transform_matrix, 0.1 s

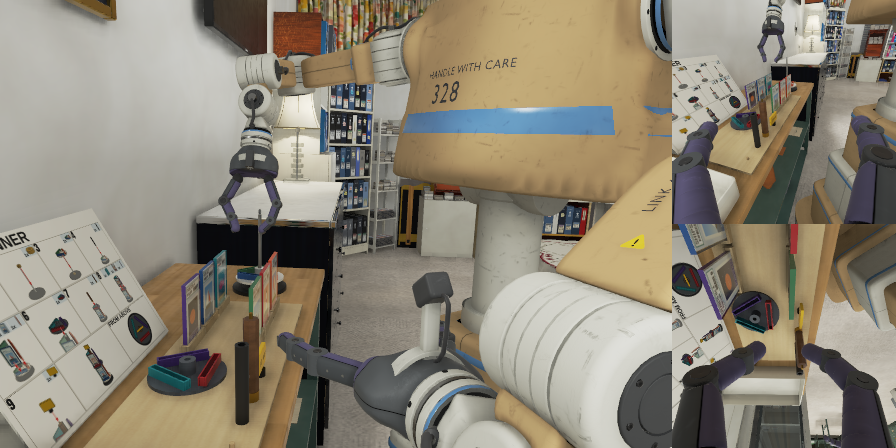R 306 -343 1057, 20 27 -94, -80 60 0, 35, tips 0 -26 146, 0 25 147. L 381 135 1039, -26 -96 -7, -97 26 1, 126, tips 0 75 146, 0 -74 147. Base. Camera 632 473 1223, -53 -83 -18, -85 53 3
right matrix: -0.567 -0.799 0.201 0.306 -0.751 0.601 0.271 -0.343 -0.337 0.003 -0.941 1.057; gripper: 0.035; thumb: 0.000 -0.026 0.146; index: 0.000 0.025 0.147
left matrix: -0.004 -0.965 -0.262 0.381 -0.073 0.262 -0.962 0.135 0.997 0.015 -0.071 1.039; gripper: 0.126; thumb: 0.000 0.075 0.146; index: 0.000 -0.074 0.147
base: 0.000 0.000 0.000

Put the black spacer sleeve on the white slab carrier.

right matrix: -0.651 -0.714 0.259 0.331 -0.661 0.701 0.269 -0.287 -0.374 0.004 -0.928 1.044
left matrix: -0.005 -0.965 -0.262 0.382 -0.072 0.261 -0.963 0.136 0.997 0.013 -0.070 1.039
